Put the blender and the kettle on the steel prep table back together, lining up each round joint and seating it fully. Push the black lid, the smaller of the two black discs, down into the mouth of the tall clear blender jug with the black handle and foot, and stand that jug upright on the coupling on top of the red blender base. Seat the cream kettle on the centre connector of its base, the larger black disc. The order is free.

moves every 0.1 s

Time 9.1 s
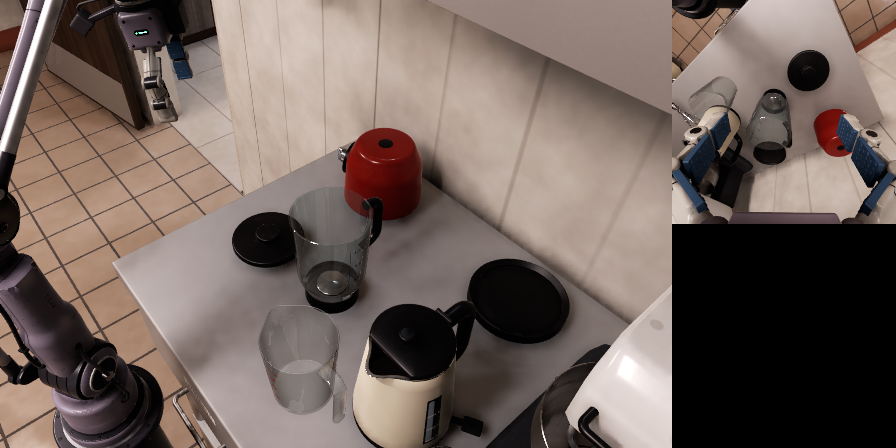C545 R442614426513599497499503600106

R500500500500500500496
R502508502501502500500
R505520504502506500491
R508530507504515500500
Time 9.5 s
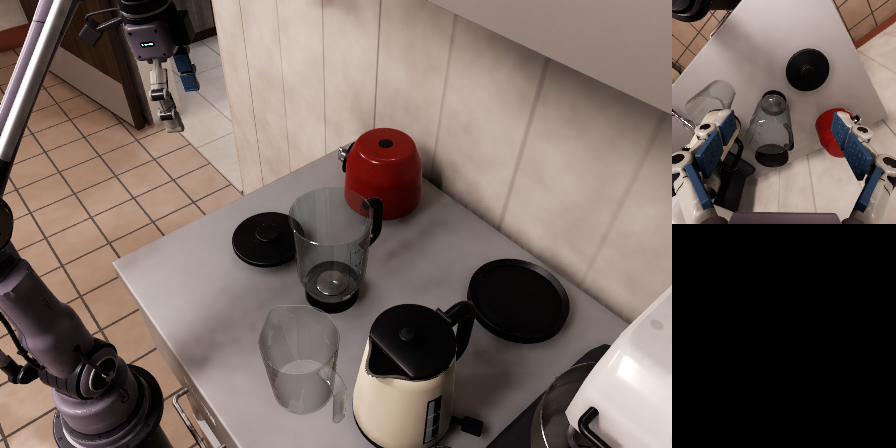C545 R444620427513599499506501600097

R510536508507524500495
R511538509509530500500
R511538509510532501495
R510538509510532501500
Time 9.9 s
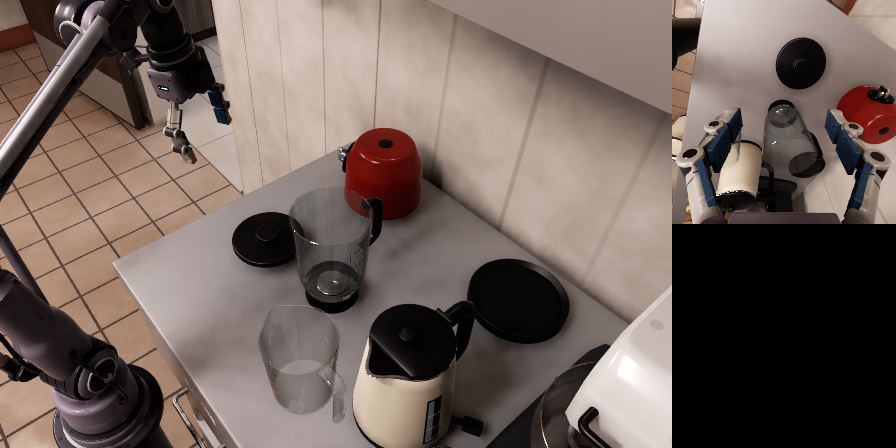C545 R449637431513599506549488586087

R510538509510531502500
R510538509510531502500
R510538509511532503500
R510538508511532504500
